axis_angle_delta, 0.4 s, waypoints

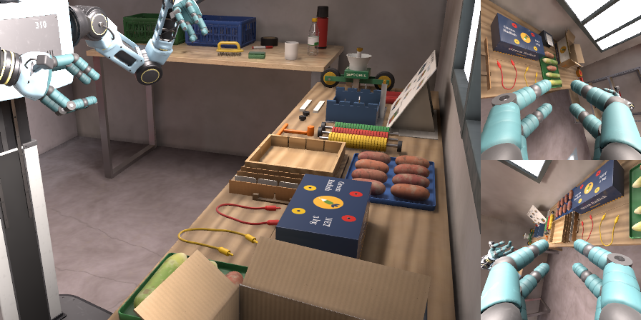R 500 -163 395, 34 86 -39, 27 -48 -83, 32, tips 19 -24 131, 19 25 131, -19 25 131, -19 -25 131. L 410 301 452, 69 -59 -41, -8 -63 77, 24, tips 19 20 130, 19 -20 130, -19 -20 130, -19 20 130. Base. Camera 1274 -834 635, -50 79 -37, 85 53 0

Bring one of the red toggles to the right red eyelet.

right position: -1.9 2.9 -5.8; rotation: 0.19 0.82 -0.55 28.7; gripper: 3.3; thumb: 0.0 -0.1 0.0; index: 0.0 0.0 0.0; middle: 0.0 0.0 0.0; ring: 0.0 0.0 0.0
left position: 2.0 -0.4 -3.8; rotation: -0.55 0.70 0.46 27.5; gripper: 3.3; thumb: 0.0 0.4 0.2; index: 0.0 -0.4 0.2; middle: 0.0 -0.4 0.2; ring: 0.0 0.4 0.2
